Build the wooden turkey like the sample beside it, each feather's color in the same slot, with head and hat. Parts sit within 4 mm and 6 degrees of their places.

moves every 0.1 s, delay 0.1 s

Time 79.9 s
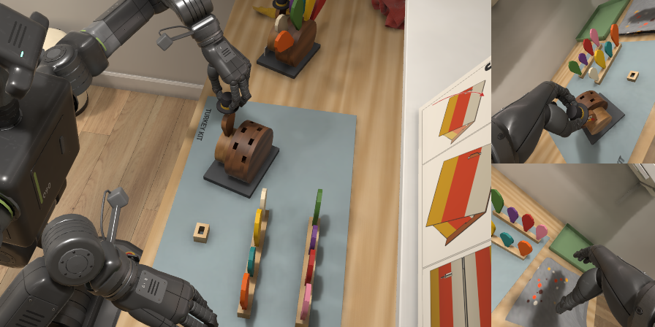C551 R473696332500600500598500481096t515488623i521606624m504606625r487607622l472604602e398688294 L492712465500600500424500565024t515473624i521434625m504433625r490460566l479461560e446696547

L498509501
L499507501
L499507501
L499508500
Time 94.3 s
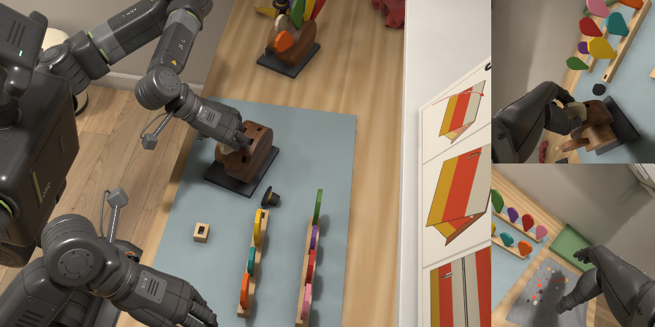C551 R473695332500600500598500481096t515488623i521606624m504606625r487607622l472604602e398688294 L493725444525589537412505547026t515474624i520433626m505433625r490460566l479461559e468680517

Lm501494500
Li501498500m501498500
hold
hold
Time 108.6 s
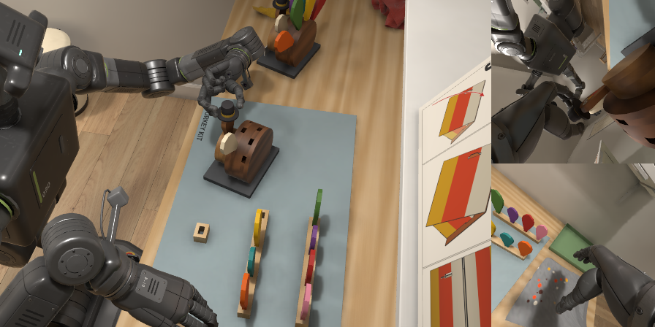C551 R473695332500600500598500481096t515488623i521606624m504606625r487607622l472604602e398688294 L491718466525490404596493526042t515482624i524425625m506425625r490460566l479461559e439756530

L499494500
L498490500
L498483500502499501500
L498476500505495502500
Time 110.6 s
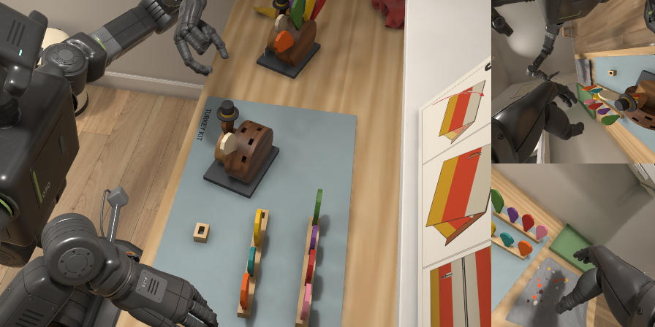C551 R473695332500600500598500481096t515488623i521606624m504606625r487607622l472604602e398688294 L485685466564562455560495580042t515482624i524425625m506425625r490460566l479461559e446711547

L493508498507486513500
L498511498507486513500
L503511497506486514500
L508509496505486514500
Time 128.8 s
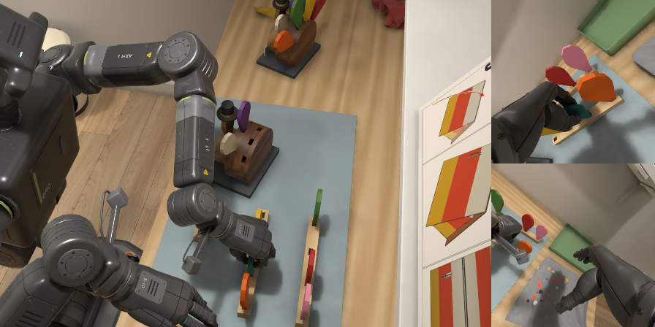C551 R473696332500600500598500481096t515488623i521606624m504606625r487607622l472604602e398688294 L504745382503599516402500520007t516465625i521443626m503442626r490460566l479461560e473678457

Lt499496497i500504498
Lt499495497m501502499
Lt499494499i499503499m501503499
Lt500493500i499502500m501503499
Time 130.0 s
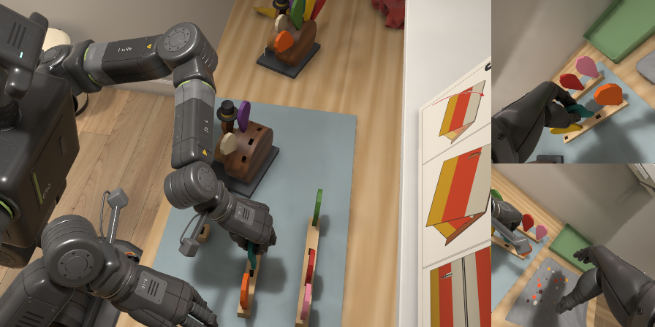C551 R473696332499600500598501481096t515488623i521606624m504606625r487607622l472604602e398688294 L505728384503599512402500521006t515462626i521442626m505442626r490460566l479461560e473673463

L508448524492504502500
L512455533492504502500
L517461539492504502500
L520467545492504502500
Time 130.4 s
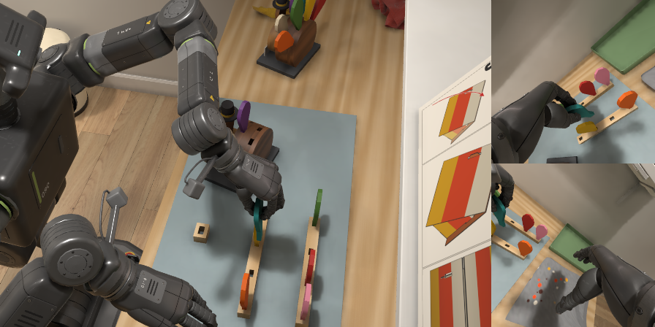C551 R473696332500600500598500481096t515488623i521606624m504606625r487607622l472604602e398687294 L508711393501600502403501525006t515462626i521442626m505442626r490460566l479461560e472668475

L520475549492504502500e497504553
L519481552492504502500e495507552
L517487554492504502500e493513554
L515492556492504503500e491518554
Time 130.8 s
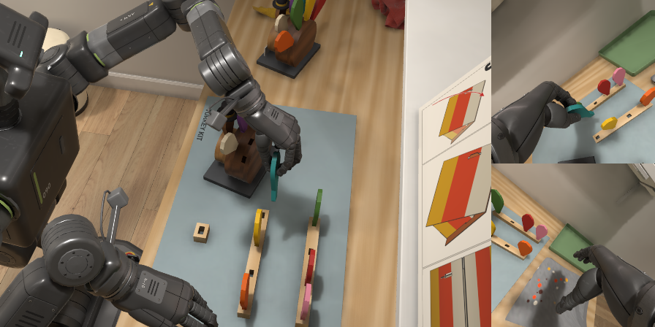C551 R473695332500600500598500481096t515488623i521606624m504606625r487607622l472604602e398688294 L518701415498599489405501531006t515462626i521442626m505442626r490460566l479461560e471671502

L511497558492504503500
L508500559492504503500
L504503559492504503500
L500505559492504503500
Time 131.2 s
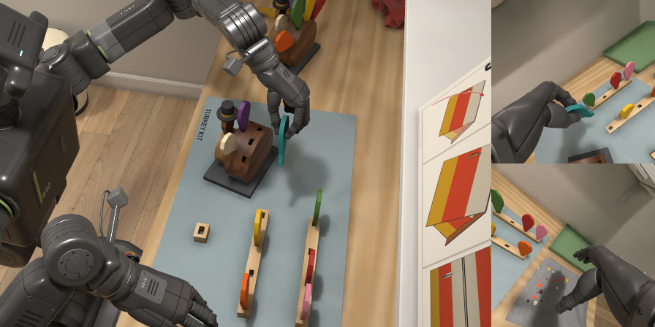C551 R473695332500600500598500481096t515488623i521606624m504606625r487607622l472604602e398688294 L521701435494598479407502536005t515462626i521442626m505442626r490460566l479461560e467678518

L496508558492504503500e473522544
L492510557492504503500
L489511556492504503500
L487513556492504503500
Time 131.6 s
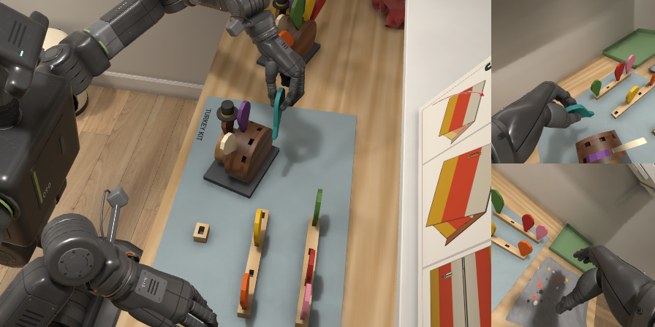C551 R473695332500600500598500481096t515488623i521606624m504606625r487607622l472604602e398688294 L519705460488594467409502541005t515462626i521442626m505442626r490460566l479461560e453690540

L486515553493504504500
L486516550493503504500
L488516540495503503500
L491515528497502501500
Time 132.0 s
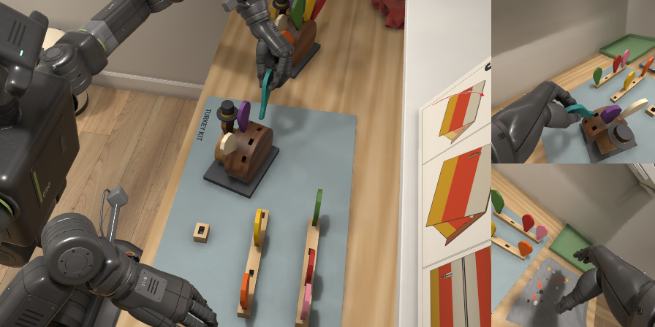C551 R473695333500600500598500481096t515488623i521606624m504606625r487607622l472604602e398688294 L513711480482590459411503545005t515462626i521442626m505442626r490460566l479461560e440698551

L494513514
L495511502
L496506496
L497503496
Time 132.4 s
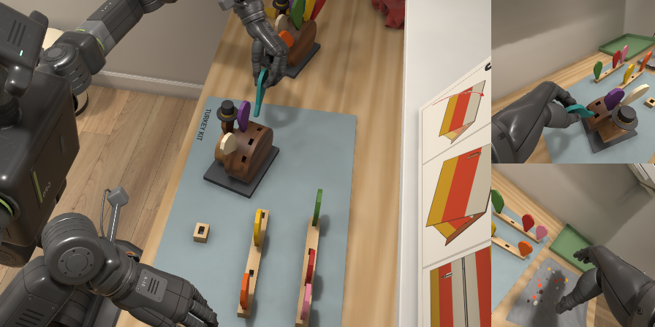C551 R473695333500600500598500481096t515488623i521606624m504606625r487607622l472604602e398688294 L512716483481589459411503546005t515462626i521442626m505442626r490460566l479461560e437700553

hold
hold
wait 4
L498498499
hold
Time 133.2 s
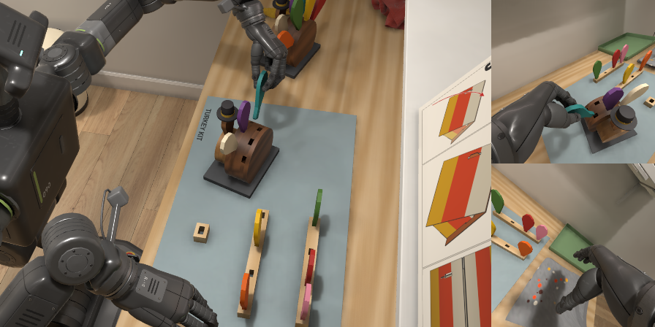C551 R473695332500600500598500481096t515488623i521606624m504606625r487607622l472604602e398688294 L511717482481589459411503546005t515462626i521442626m505442626r490460566l479461560e437700553

hold
hold
L500500497501503503500
L501502494502506506500e516494491
L500504492502506506500e513495492
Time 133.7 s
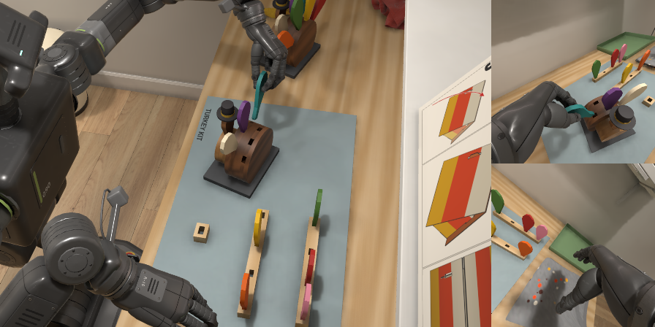C551 R473695333500600500598500481096t515488623i521606624m504606625r487607622l472604602e398688294 L511717482478589460413500548005t515462626i521442626m505442626r490460566l479461560e438700553

L498506493
L495509493
L494512492
L494512492
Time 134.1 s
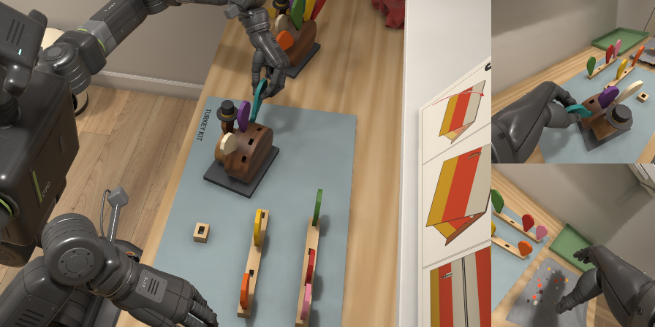C551 R473695332500600500598500481096t515488623i521606624m504606625r487607622l472604602e397688294 L510720479473589462415496552005t515462626i521442626m505442626r490460566l479461560e441699551

L495509493
L497505496
hold
hold
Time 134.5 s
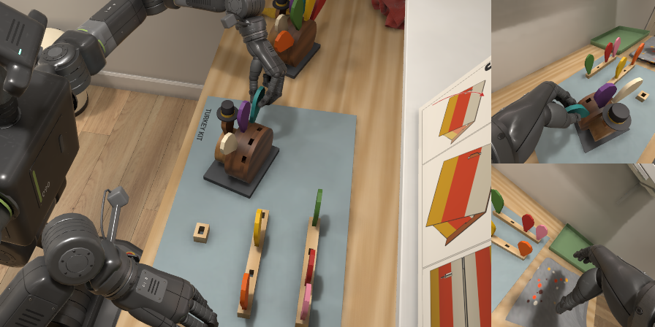C551 R473695333500600500598500481096t515488623i521606624m504606625r487607622l472604602e397688294 L509724477473589462414496552005t515462626i521442626m505442626r490460566l479461560e440700552

Lt499501499i500501500m499501500
Lt500500499m499500500
Lt501500500i500499500m500499500
Lt500500501i500498500
L499497501t500501500i500497500m501498500
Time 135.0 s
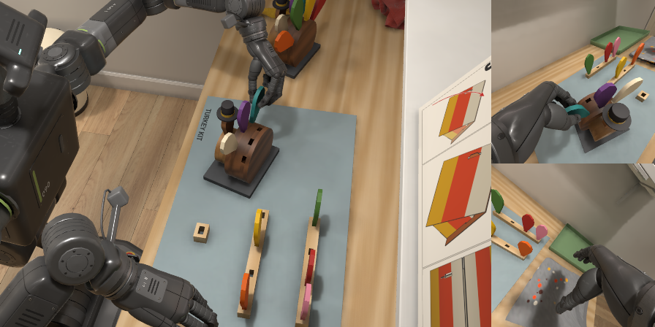C551 R473695332500600500598500481096t515488623i521606624m504606625r487607622l472604602e397688294 L509724476473589462415496552008t515464626i521441626m505442626r490460566l479461560e440700551

L500495502t500502500i499497500m500497500
L502490505t500506500i500495500m500494500
L503486507t500511499i501491500m500490500
L506477510500499499500t500510499i502491500m501490500
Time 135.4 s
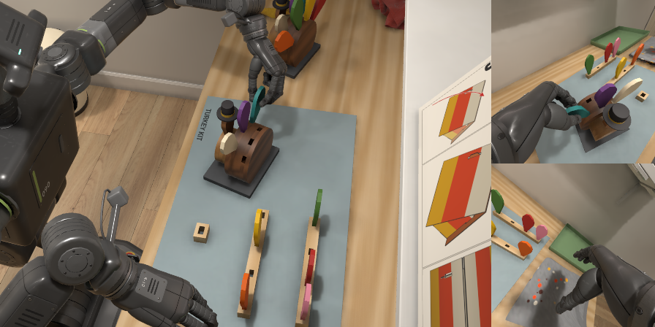C551 R473695332500600500598500481096t515488623i521606624m504606625r487607622l472604602e397688294 L510721478473589462415496552017t515468626i520436626m505437626r490460566l479461560e441699551

L507469509501499499500i502496499m501495499
L507465499502498498500t500502499i502500499m501500499
L505468485502497498500e514485490
L502474467503496498500m500501500
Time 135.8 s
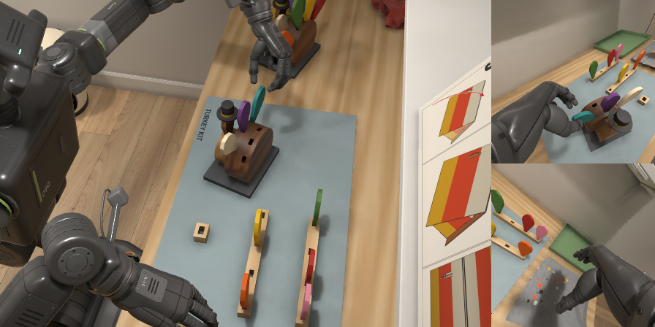C551 R473695333500600500598500481096t515488623i521606624m504606625r487607622l472604602e398688294 L513710479475590463413497550030t515476625i523431625m506430625r490460566l479461560e445695548

L499480453503496498500
L496487444503496498500
L495493442503496498500
L494498441504495498500e523483473
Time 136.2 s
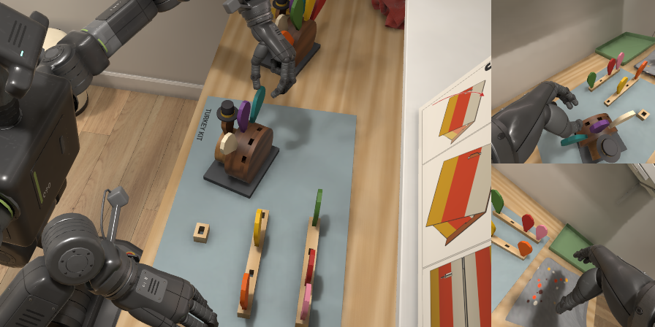C551 R474695332500600500598500481096t515488623i521606624m504606625r487607622l472604602e398688294 L513704463479591465411497545030t515475624i523431625m506431625r490460566l479461560e451691542

L493501442504495497500e523483471
L492503442503496497500e522482468
L492506442503496498500
L492507442503496498500
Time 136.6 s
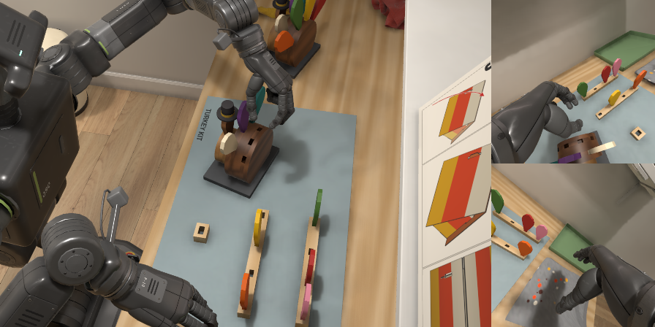C551 R473696332500600500598500481096t515488623i521606624m504606625r487607622l472604602e398688294 L511705437484594469408497539030t515475624i523431625m506431625r490460566l479461560e463682527

L491509443503495498500
L491511443503495498500e519485453
L492512444503495498500
L492513445504496498500
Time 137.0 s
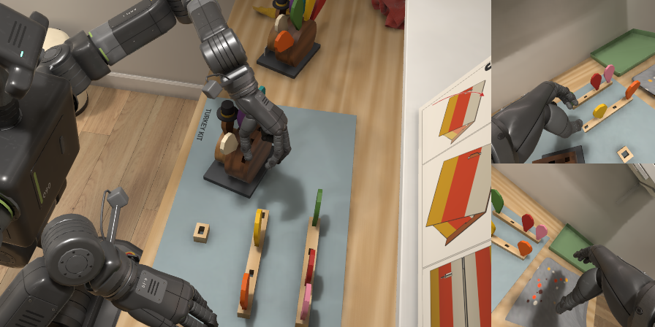C551 R473695332500600500598500481096t515488623i521606624m504606625r487607622l472604602e398688294 L508709413488596473406498533030t515475624i523431625m506431625r490460566l479461560e471677508

L492516446504496498500
L491517446503495498500e509495443
L491519447503495498500e505497443
L491522449503496498500e502500442
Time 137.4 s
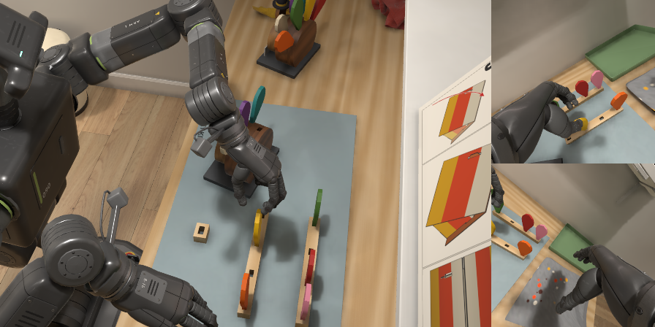C551 R473696332500600500598500481096t515488623i521606624m504606625r487607622l472604602e398688294 L505715393492597477404498528030t515475624i523431625m506431625r490460566l479461560e475675490

L492525450503496498500e500505441
L492530453503496498500e497510443
L493533459503496498500
L495534471503497499500e499525462
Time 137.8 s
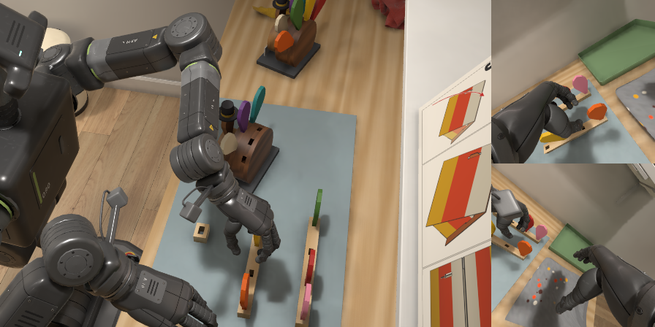C551 R473695332500600500598500481096t515488623i521606624m504606625r487607622l472604602e398688294 L502725373495598482402499522030t515475624i523431625m506431625r490460566l479461560e475676467

L497529484501498499500e503531477
L498523495e505529490
L499515500e504521496
L499508502
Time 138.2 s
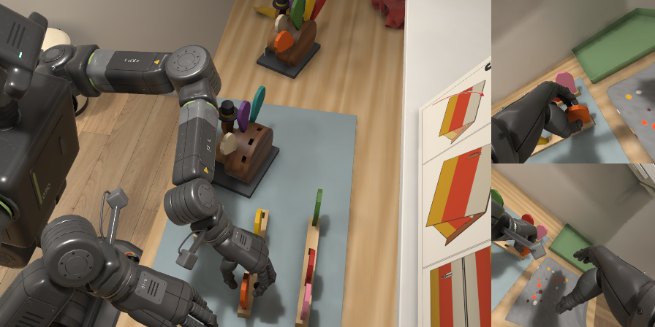C551 R473695332500600500598500481096t515488623i521606624m504606625r487607622l472604602e398688294 L501739364497599484402500519030t515475624i523431625m506431625r490460566l479461560e476688457

L499502501
hold
hold
hold
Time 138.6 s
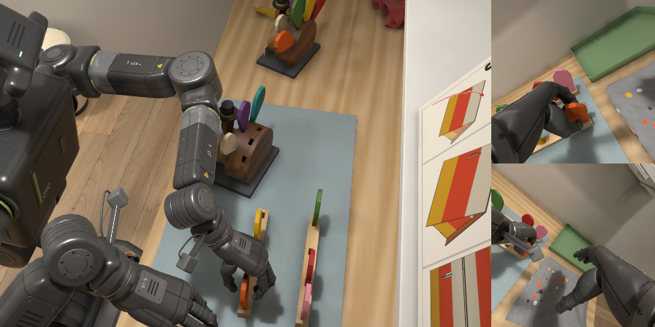C551 R473696332500600500598500481096t515488623i521606624m504606625r487607622l472604602e398688294 L501740364497599484402500519030t515475624i523431625m506431625r490460566l479461560e476689457

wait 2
L500499502
L500499503
hold
L500498502
hold
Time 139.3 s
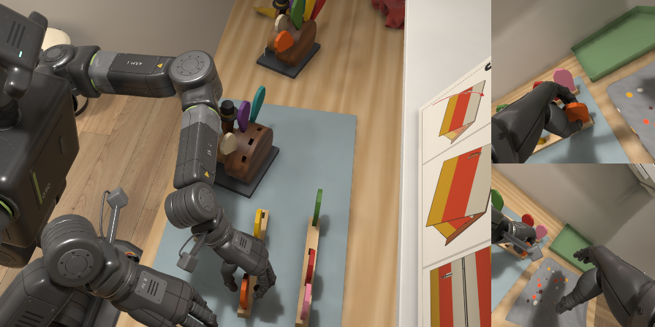C551 R473696332500600500598500481096t515488623i521606624m504606625r487607622l472604602e398688294 L501740364497599484402500519030t515475624i523431625m506431625r490460566l479461560e476689457

hold
L499499501t501493500i498507500m498507500
Lt501488500m498508501
Li498507500m498508501
Li499507500m500507500
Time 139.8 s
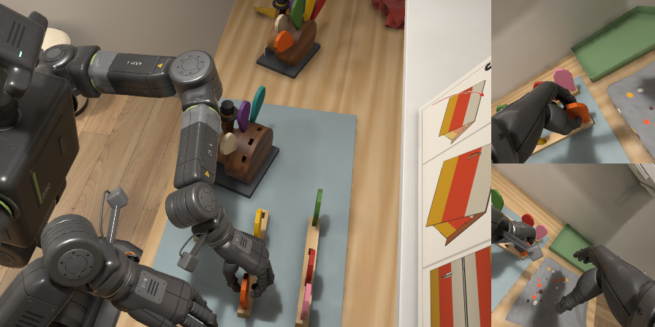C551 R473696332500600500598500481096t515488623i521606624m504606625r487607622l472604602e398688294 L501740364497599484402500519015t516467624i522437625m504437626r490460566l479461560e476689457

hold
hold
Li500502500
Lt500498499i500503499
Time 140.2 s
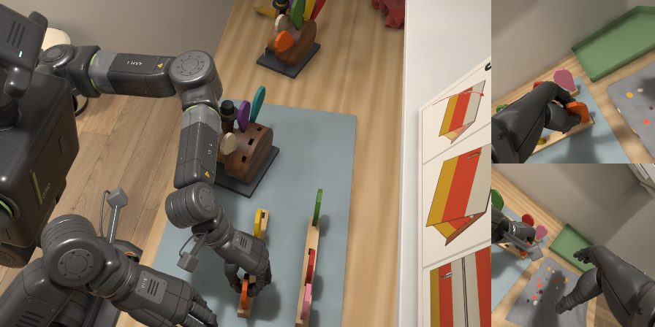C551 R473696332500600500598500481096t515488623i521606624m504606625r487607622l472604602e398688294 L501740364497599484402500519007t516465625i521442626m504442626r490460566l479461560e476689457

Lt499497500m499502499
Lt499496500i500504499
Lt499494499m499502498
hold
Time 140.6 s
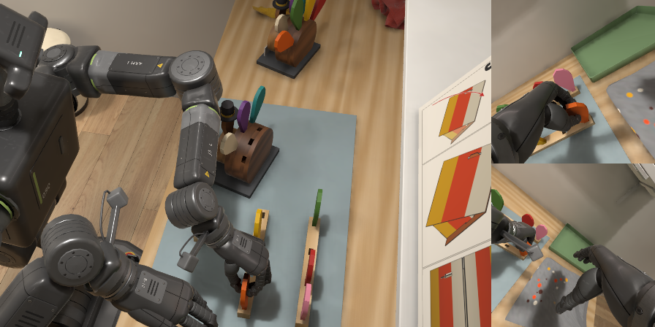C551 R473696332500600500598500481096t515488623i521606624m504606625r487607622l472604602e398688294 L501740364497599484402500519006t515464625i521443625m503443625r490460566l479461560e476689457

Lt500493498m501502499
L499496501
L499491501
L499483501
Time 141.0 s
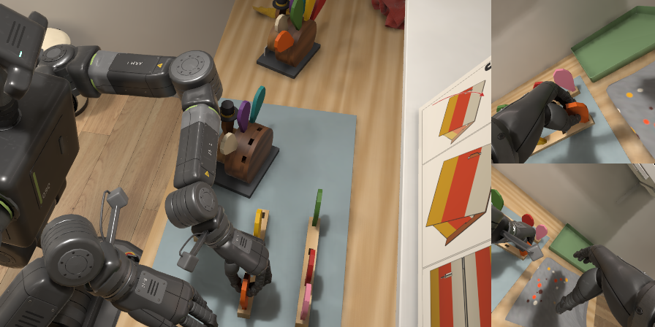C551 R473696332500600500598500481096t515488623i521606624m504606625r487607622l472604602e398688294 L501739364497599484402500519006t515464625i521443626m504443625r490460566l479461560e476689457

L499477501
L498471504502500499500
L495467508505501499500
L491466514509503498500
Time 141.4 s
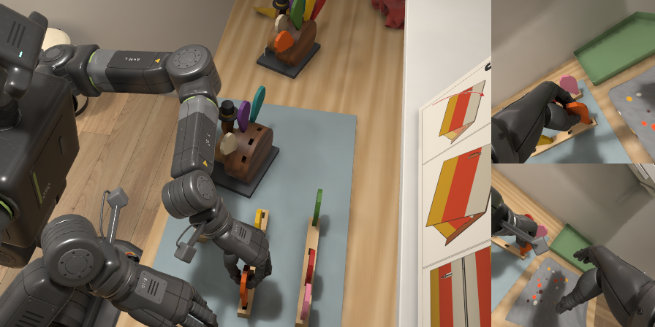C551 R473696332500600500598500481096t515488623i521606624m504606625r487607622l472604602e398688294 L501730365497599486402500519006t515464625i521443626m504443625r490460566l479461560e475686457

L487470520513505497500
L484475526516505496500e491474502
L483479529517505496500e491474503
L483482531517506496500
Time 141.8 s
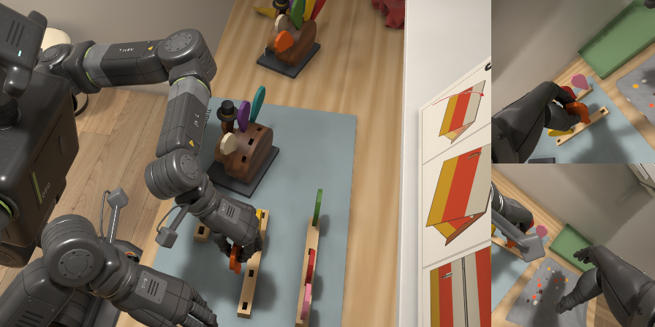C551 R473695332500600500598500481096t515488623i521606624m504606625r487607622l472604602e397687294 L495718375502600507403501526006t515464625i521443626m504443625r490460566l479461560e471673459

L484488533517506496500
L485488534517506495500
L485491536517505495500
L486494536517505495500
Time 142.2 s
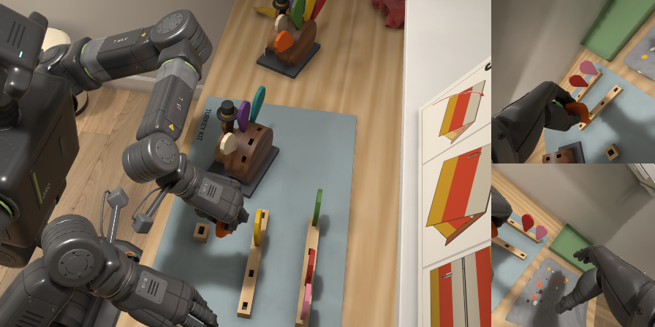C551 R473695332500600500598500481096t515488623i521606624m504606625r487607622l472604602e398688294 L490714390511595530406500534006t515464625i521443626m504443625r490460566l479461560e470667463

L488497536516505494500
L490501537516506494500e492482513
L493505537516506494500e488477513
L496508537516505493500e490482511
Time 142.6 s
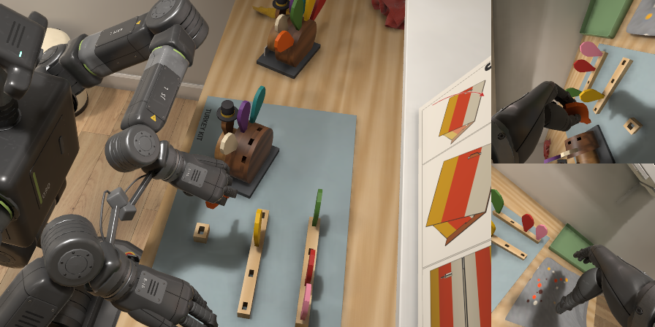C551 R473696332500600500598500481096t515488623i521606624m504606625r487607622l472604602e398688294 L486714403520586547408499540006t515464625i521443626m504443625r490460566l479461560e468662468

L499511536516505493500e496492510
L502514533513505494500e500498511
L506515529510504496500
L506514523505502497500
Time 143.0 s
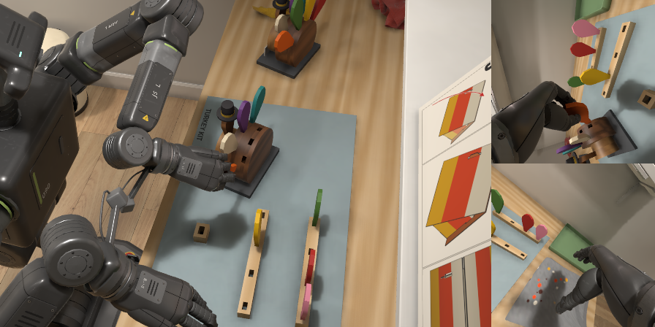C551 R473696332500600500598500481096t515488623i521606624m504606625r487607622l472604602e398688294 L488719419532572562412499547006t515464625i521443626m504443625r490460566l479461560e466658474

L505510516
L503506509
L501502504
hold
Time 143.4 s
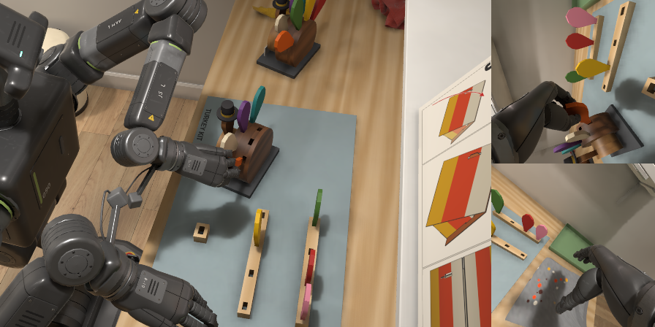C551 R473695332500600500598500481096t515488623i521606624m504606625r487607622l472604602e398688294 L489722423533571563412499548006t515464625i521443626m504443625r490460566l479461560e467659477

hold
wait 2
L501501504500499499500
L503502507499498498500
L504504509499499498500
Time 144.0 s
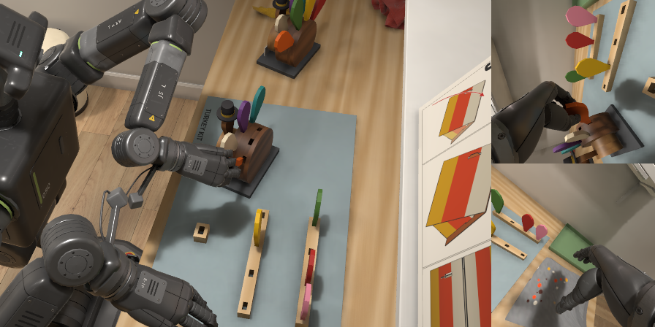C551 R473696332500600500598500481096t515488623i521606624m504606625r487607622l472604602e398688294 L490723424533570563412500547006t515464625i521443626m504443625r490460566l479461560e467659477

L504505509
L504507511
L505508513
L505508512
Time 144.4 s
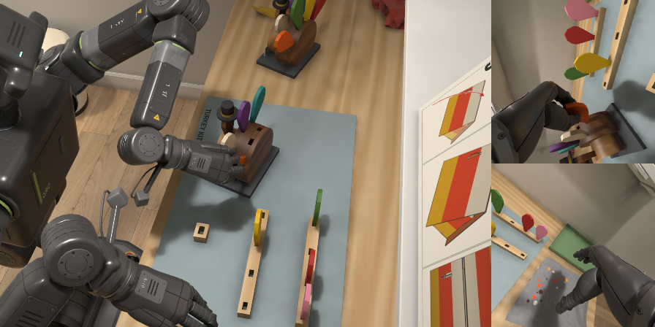C551 R473696332500600500598500481096t515488623i521606624m504606625r487607622l472604602e398688294 L492726428534570562411501546006t515464625i521443626m504443625r490460566l479461560e469661481

L504507510
L502504507
hold
hold
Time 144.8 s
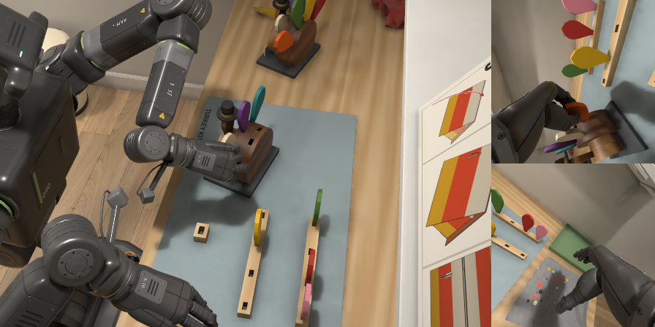C551 R473695332500600500598500481096t515488623i521606624m504606625r487607622l472604602e398688294 L494728430534570562411502546006t515463625i521443626m504443625r490460566l479461560e469662483

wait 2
Lt499500500i500500499m500501500
Lt500501500i500500501m500501500
L499499501i500499500m500499500
Lt500501500i500499500m500498500
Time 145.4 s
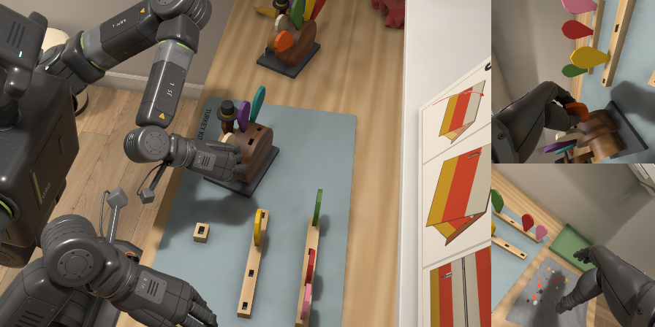C551 R473696332500600500598500481096t515488623i521606624m504606625r487607622l472604602e398688294 L494728430534570562411501546007t515465625i521442626m504443625r490460566l479461560e469662483

L499497500t500502500i500498500m500497500
L498496498t500503500i499497500m500497500
L496493494t500508500i500492500m500491500
L493490489t500510499i501490499m501490500
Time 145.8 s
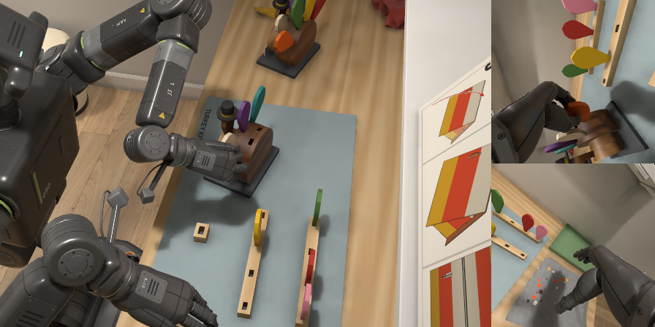C551 R473695332500600500598500481096t515488623i521606624m504606625r487607622l472604602e398688294 L493727430534570562411501546013t515467625i521440626m504439625r490460566l479461560e469662482

L490483482498499501500t500507499i502492499m502494500e494490485
L488476476495498502500i502496500m502498500
L489468470492497503500
L491463466491496504500i501500500
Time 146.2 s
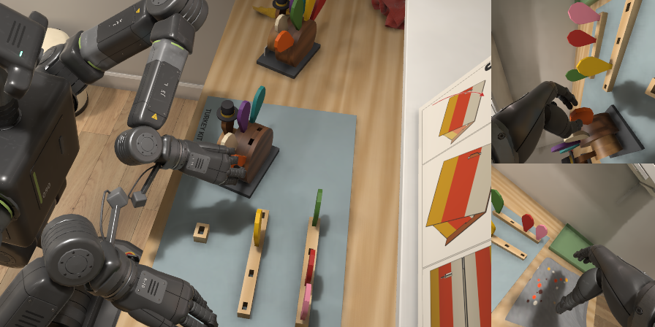C551 R473695332500600500598500481096t515488623i521606624m504606625r487607622l472604602e398688294 L489720421532573560411502545030t515476624i523430625m506431625r490460566l479461560e466658476

L499458466490496505500
L507457469490496505500
L519460476490496505500e494494491
L530464484490496504500
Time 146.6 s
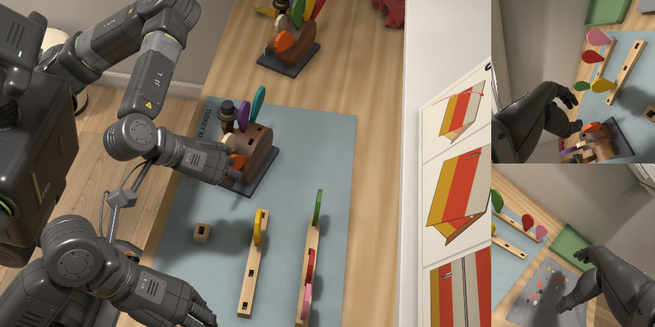C551 R473696332500600500598500481096t515488623i521606624m504606625r487607622l472604602e398688294 L489706408524582552408501540030t515476624i524431625m506431625r490460566l479461560e464656472

L542472493489496504500
L550481501489496504500
L554493509489496503500
L553504513489496503500e512516511
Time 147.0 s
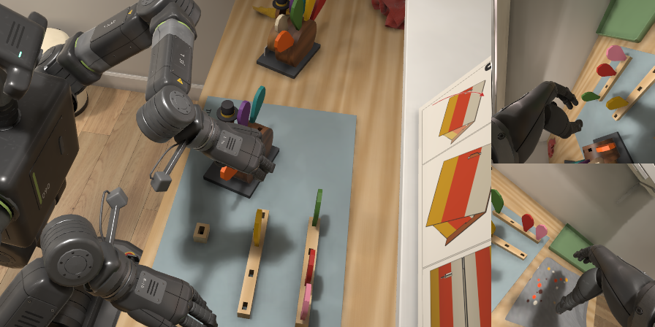C551 R473696332500600500598500481096t515488623i521606624m504606625r487607622l472604602e398688294 L507695404514591540406500534030t515476624i524431625m506431625r490460566l479461560e466659472

L551515516489496503500
L546523516489496503500
L541532517489496503500
L536537516489496502500
